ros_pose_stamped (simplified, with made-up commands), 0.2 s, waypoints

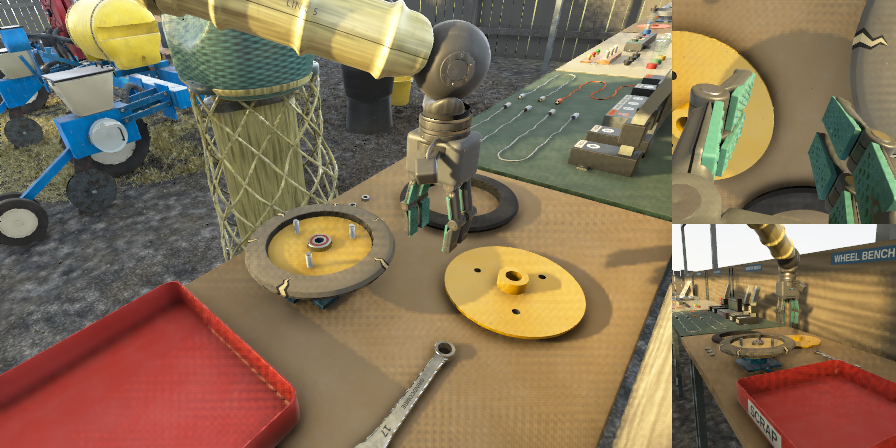R 823 34 131, 0 0 -100, -94 -34 0, 54. Base. Camera 1199 -282 462, -77 32 -55, 43 90 -7
pose: {position: {x: 0.8232, y: 0.0341, z: 0.1305}, orientation: {x: -0.819, y: 0.574, z: -0.002, w: 0.001}}
gripper: {position: 0.0537}
base: {forward: 0.0000, left: 0.0000, turn_left: 0.000}

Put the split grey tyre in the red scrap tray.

pose: {position: {x: 0.7973, y: -0.0118, z: 0.1277}, orientation: {x: -0.873, y: 0.487, z: -0.001, w: -0.003}}
